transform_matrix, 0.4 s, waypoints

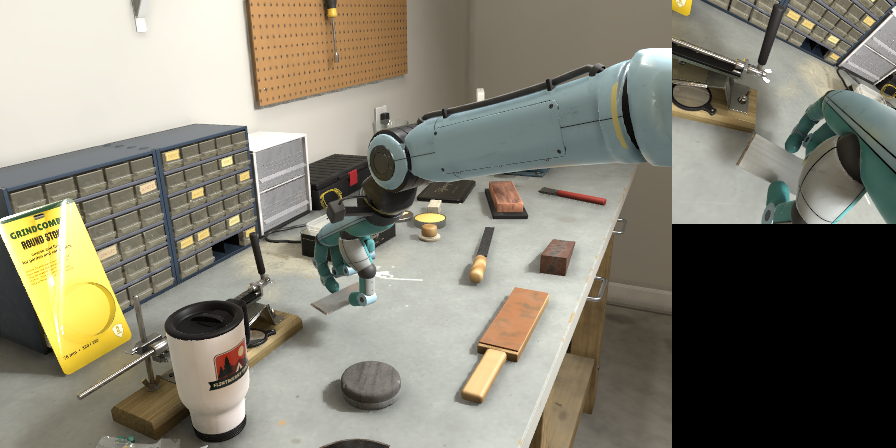R 952 327 57, -3 1 -100, 93 37 -2, 23, tips 20 27 129, 20 83 130, 8 54 75, -12 51 67, -26 49 61. Camera 209 499 441, 92 -21 -33, -24 -97 -6
matrix: -0.366 0.930 -0.029 0.952 0.930 0.367 0.014 0.327 0.024 -0.022 -0.999 0.057; gripper: 0.023; thumb: 0.020 0.027 0.129; index: 0.020 0.083 0.130; middle: 0.008 0.054 0.075; ring: -0.012 0.051 0.067; little: -0.026 0.049 0.061

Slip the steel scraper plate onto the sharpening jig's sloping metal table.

matrix: 0.160 0.987 -0.031 0.899 0.987 -0.161 -0.025 0.391 -0.030 -0.027 -0.999 0.072; gripper: 0.008; thumb: 0.021 0.046 0.122; index: 0.023 0.065 0.121; middle: 0.008 0.053 0.075
